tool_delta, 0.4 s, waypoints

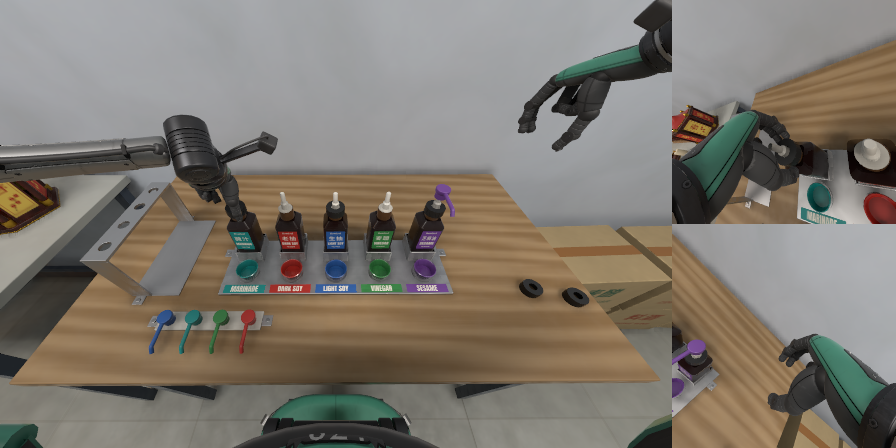R 372 184 391, 0 100 0, -21 0 98, 52, tips 15 13 124, 24 80 126, 6 80 126, -10 40 66, -21 39 59. L -224 341 366, 0 100 1, 50 0 -87, 45, tips 15 -17 124, 23 -77 125, 6 -77 126, -10 -40 66, -22 -39 59. Base. Head 0 41. Camera 519, 0 73 68, 100 0 0

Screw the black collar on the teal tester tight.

R500500501500500500499t500500500m500500500r500500500l500500500 L501499500500500502476t501482497i499510499m500510497r500500498l501500500
